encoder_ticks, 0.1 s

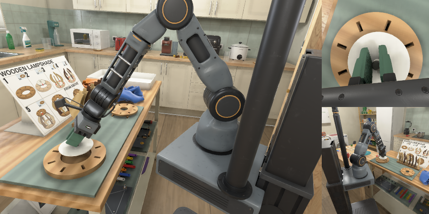R joints -35 29 119 104 14 57, 442 322 83, 32 52 -79, 85 -53 0, 15. Torso joints 541. Base. Camera -100 600 466, 51 -76 -41, -81 -58 6
1652,2383,3400,3227,2212,2696,15,541,0,0,2048

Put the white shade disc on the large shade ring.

1645,2403,3392,3224,2231,2669,0,542,0,0,2048
